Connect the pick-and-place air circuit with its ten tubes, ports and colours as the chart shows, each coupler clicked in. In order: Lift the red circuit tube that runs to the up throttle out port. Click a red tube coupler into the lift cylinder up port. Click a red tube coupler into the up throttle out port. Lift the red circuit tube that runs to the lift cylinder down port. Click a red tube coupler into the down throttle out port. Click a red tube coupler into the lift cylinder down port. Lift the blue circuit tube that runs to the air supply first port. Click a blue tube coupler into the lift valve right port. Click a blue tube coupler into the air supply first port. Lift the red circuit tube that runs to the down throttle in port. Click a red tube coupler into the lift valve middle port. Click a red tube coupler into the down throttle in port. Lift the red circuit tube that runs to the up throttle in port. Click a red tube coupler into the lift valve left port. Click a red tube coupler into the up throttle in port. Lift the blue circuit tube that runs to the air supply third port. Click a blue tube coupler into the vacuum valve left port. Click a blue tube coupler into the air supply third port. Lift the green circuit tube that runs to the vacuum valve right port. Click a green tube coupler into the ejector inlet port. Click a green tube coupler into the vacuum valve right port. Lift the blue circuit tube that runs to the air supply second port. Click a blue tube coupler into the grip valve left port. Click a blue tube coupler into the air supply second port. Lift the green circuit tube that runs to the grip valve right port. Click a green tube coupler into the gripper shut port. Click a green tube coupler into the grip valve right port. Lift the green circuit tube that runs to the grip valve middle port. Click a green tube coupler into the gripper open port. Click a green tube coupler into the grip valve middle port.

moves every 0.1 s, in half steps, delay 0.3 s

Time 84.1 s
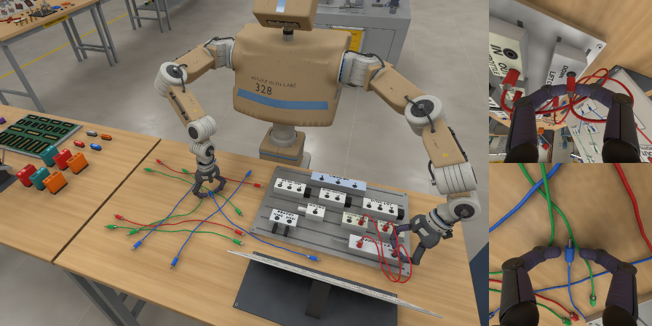C543 R458716441501600500590499544025t500478630i500520629e433615479 L601700366454589498508502400007t500513630i500489630e621621425

Rt500503500i500499501 L495516504
Ri500501500 L495516504
Rt500503500 L497518505
Rt500503500i500501501 L497520505
Rt500500499i500498500
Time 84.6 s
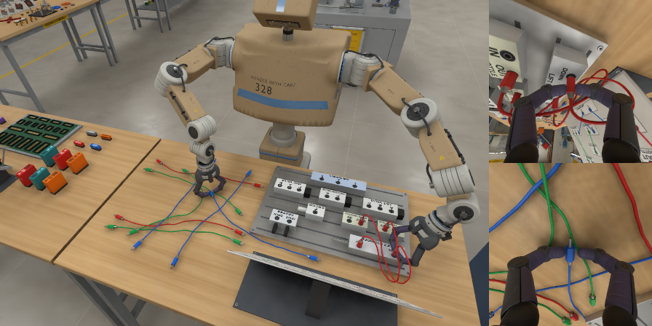C543 R458716441501600499590499544016t500485630i500518630e433615479 L601702366454589499508503400007t500513629i500489630e618623425

Rt500501498i500495499
L499508506
Ri500495499 L499502506
L499498506
R499496502t500501500 L499494506
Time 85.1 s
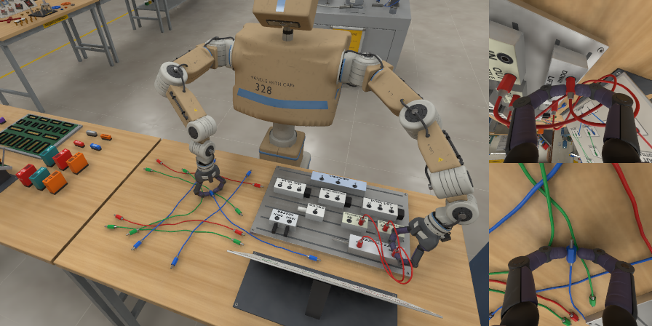C543 R458717441501600500590499544012t500487629i500516629e433615479 L601703366454589499508502400008t500513629i500488630e618624425

R499490502
R498482504t500502500
R498478504i500498500
R500476504t500503499i500497499
R501468503i500495499
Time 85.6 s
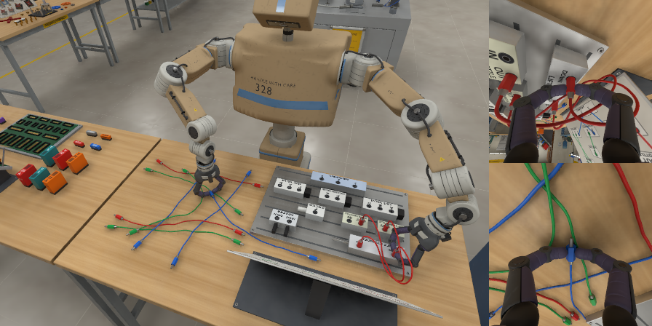C543 R458715441501600500590500544009t500488629i500514629e433614479 L601703366454589499508503400007t500513629i500489630e619623425

R501462503t500504498i500494498
R498474504t500505498i500493497
Rt500506497i500492496
Ri500491496
Rt500507496i500490495
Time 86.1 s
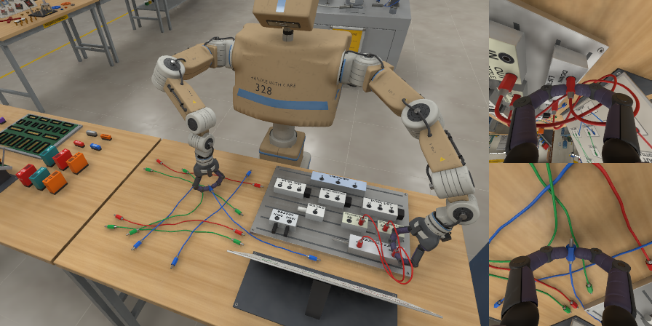C543 R458708441501600499590500544008t500488629i500513630e432609481 L601703366454589499508503400007t500513629i500489630e619623425

R495498504i500489494 Lt500487492i500521487
R475492505 Lt500496498i500508497
R448486505500502500500t500508495i500488493 Lt500501500i500499500
R425480506500512491500 Lt500503500i500497500
R410476505498526481500t500509494i500486492 L500494504t500505500i500495500
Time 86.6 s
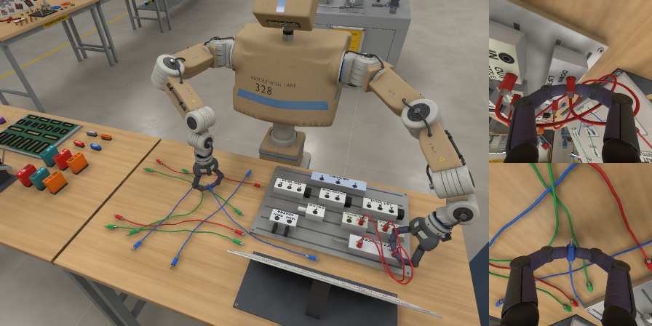C543 R456707441501600500590500544008t500489630i500513630e430608481 L601702366454589499508503400007t500513629i500489631e619623425

R406474508498538474500 L512474506t500512501i500488499
R403468509500546469500t500510494i500485491 L526452507500502500500t500508501i500490500
R401460510502550465500e451504551 L529426510500504500500t500504500i500494500
R403454509503550463500t500511493i500483490e466500541 L518408514500508500500
R415442508505546464500e480502521 L491402522500510500500
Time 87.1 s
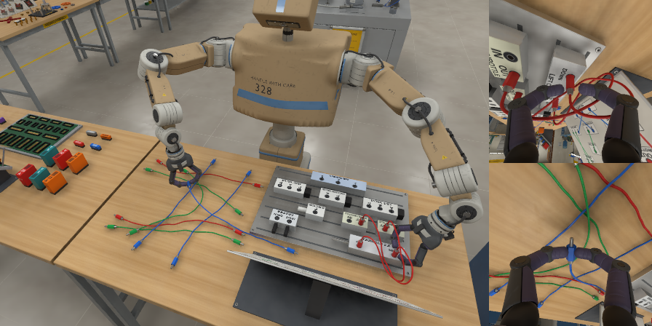C543 R434701442518598497597483520007t500489630i500513630e414608495 L604698366454589499507503400028t500524630i500479630e620621425

R428428508506544462500t500512492i500482489e499500506 L465402529500512500500
R455412504508542462500e508486493 L452402532500514500500
R481400502508542462500t500513491i500481487e512482490 L446402535502514501500
R510394494511540461500e512480486 L440408539502514501500
R534398486512538459500t500514491i500479487e515484483 L432416544500516500500
